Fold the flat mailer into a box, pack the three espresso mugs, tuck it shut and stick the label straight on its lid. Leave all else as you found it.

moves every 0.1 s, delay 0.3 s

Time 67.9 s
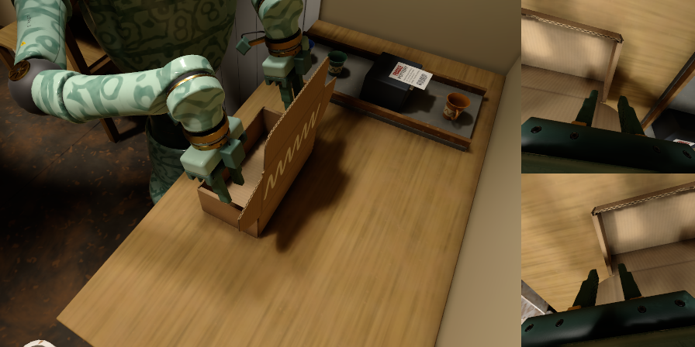C554 R489635340521597488550500587033e411599369 L521635396521597488550500587034e548555456

L498499502500498500500 B501509491
R501499500500498500500 L498500501500498500500 B500508492
L498500501500498500500 B500507493
R501499500500499500500 B500506494
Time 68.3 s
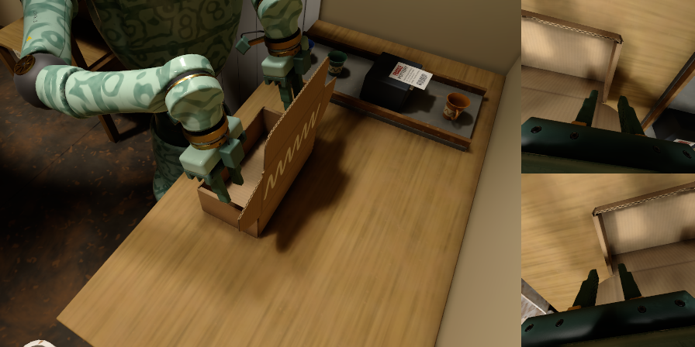C554 R488635339521597488550500586033e411599372 L521635396521597488550500586034e550554454

L499499502 B500505495
R501500500500499500500 L499500501500499500500 B500504496
hold
hold
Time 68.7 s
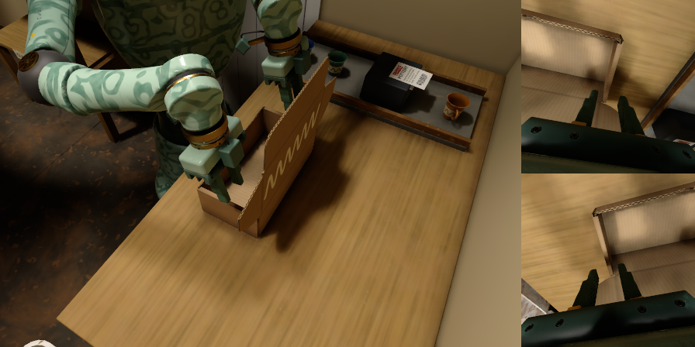C554 R489635339521597488550500586033e412599374 L521635396521597488550500586034e551554453

hold
R482498498 L506499513
R465497496 L512499526
R456496495504499498500 L515499532
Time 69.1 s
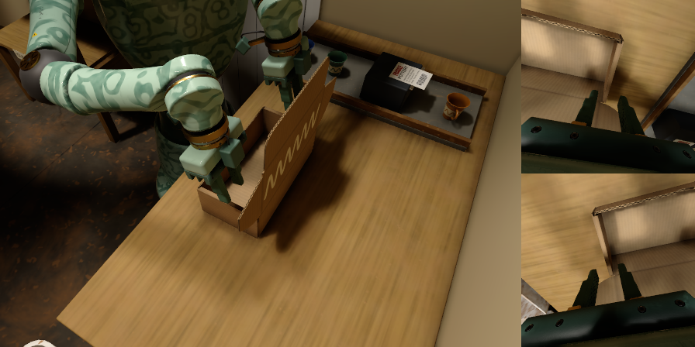C554 R489635339521597488550500587033e412599374 L521635396521597488550500587034e551553453

R456497496508498496503 L515499531
R456497495510497494500 L516500531
R459497495511497494500 L515499531
R473498497 L516499532
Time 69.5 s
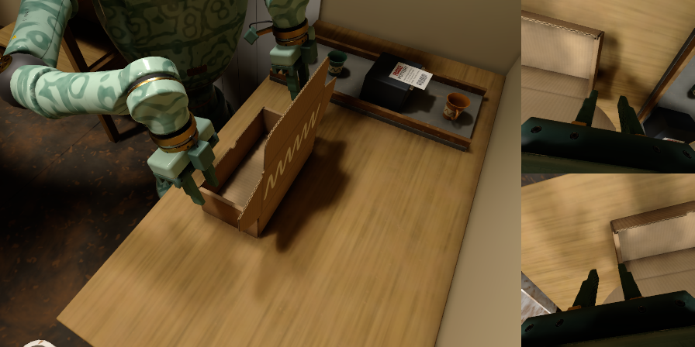C554 R473634337524597493549495587035e397600372 L526635407521597488550500587034e559552463

R490498499503499499500 L519499530
R500499501 L525500524e522515531
L529499518500500499507e524522532
L531499510e522526529
